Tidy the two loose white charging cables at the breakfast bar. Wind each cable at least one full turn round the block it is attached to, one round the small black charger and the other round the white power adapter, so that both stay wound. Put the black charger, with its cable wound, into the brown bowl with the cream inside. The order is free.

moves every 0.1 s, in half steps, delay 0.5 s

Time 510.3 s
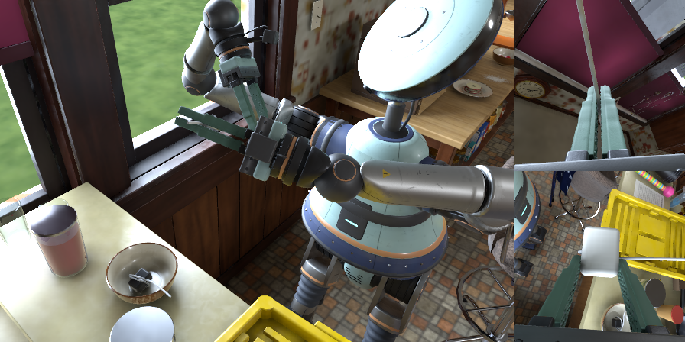C538 R505613426536576446455464418044e466621501 L476575378407475526465579449003e602599367

R483526499501506502500 L538422587438498525500
R479524492503506501500 L544430606430500527500
R476522486504508500500 L546448617430504527500
R473518481505508497500 L548472625428506528500
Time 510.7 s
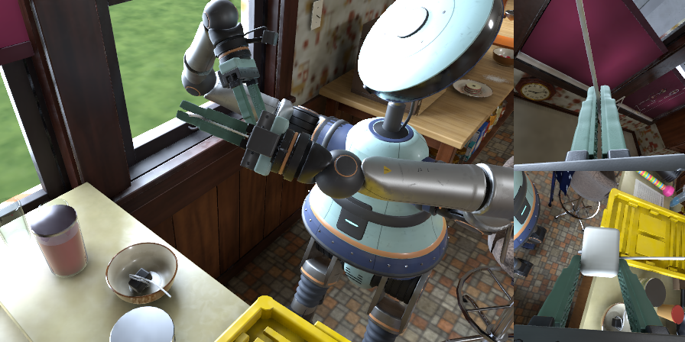C538 R504614426536576446454464419044e466622502 L478570382408474529461570440003e603597368

R471512478505510497500 L551494630427506529500e524476528
R469508472504510495500 L552518627425508530500e524482521
R469504467504508495500 L554542619422510532500
R462502460503510494500 L553570601416510536500
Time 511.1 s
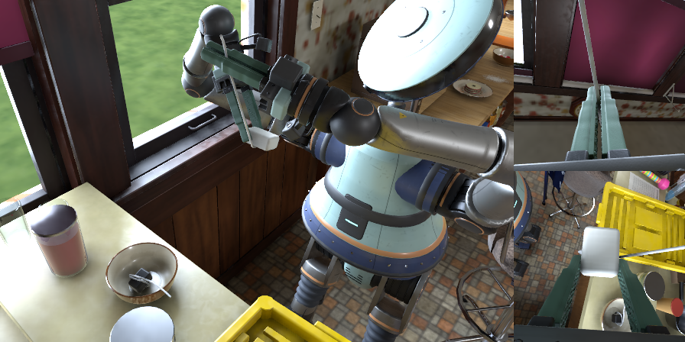C538 R500617424533576443449463422044e465624503 L487557404413474542452527416003e607590376

R460498456503510494500 L549594583414512539500
R458496457503512494500e502492476 L541614557416514543500
R459496459503512494500e503490477 L531628537422516544500
R462492464503512494500e503492477 L523636519424518545500
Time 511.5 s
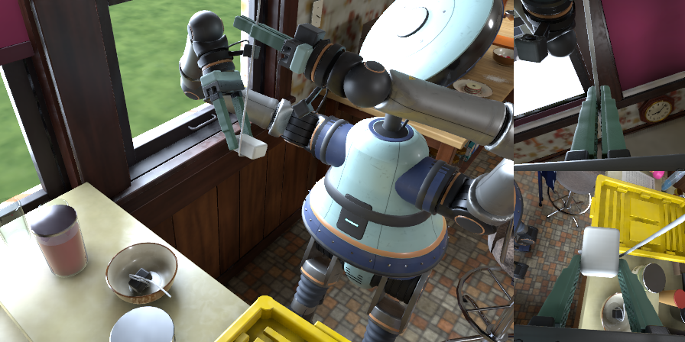C538 R494618419532576443443468424044e465624500 L498560432420483558449467420003e612586379

R469488472501510495500e504490479 L517640506428520547500
R485480483500508496500 L516638500431522552500
R499472494 L514632496435524555500
R509470504 L511606496445522549500
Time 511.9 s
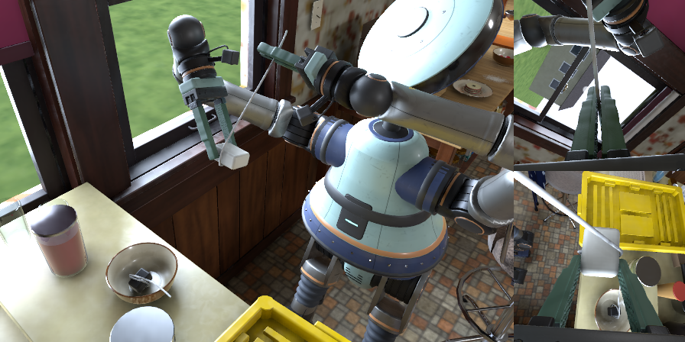C538 R485617410532576443436473428044e465622494 L507583445429499570464415462003e612592372

R514474508 L508576498458516539500
R510484506 L505542501476510521500
hold
hold
